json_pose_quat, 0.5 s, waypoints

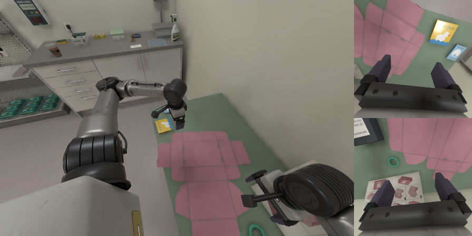R 449 10 292, 0 0 -100, 0 100 0, 94. L 305 410 258, 0 0 -100, 0 100 0, 94. Base. Head 70 52. Camera 186 70 725, 21 58 -79, 94 -34 0
{"right": {"position": [0.449, 0.010, 0.292], "rotation": [0.000, 0.000, 1.000, 0.000], "gripper": 0.094}, "left": {"position": [0.305, 0.410, 0.258], "rotation": [0.000, 0.000, 1.000, 0.000], "gripper": 0.094}, "base": [0.000, 0.000, 0.000], "head": [1.221, 0.908]}

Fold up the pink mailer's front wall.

{"right": {"position": [0.448, 0.010, 0.292]}, "left": {"position": [0.304, 0.410, 0.257]}, "base": [0.015, 0.000, 0.189]}
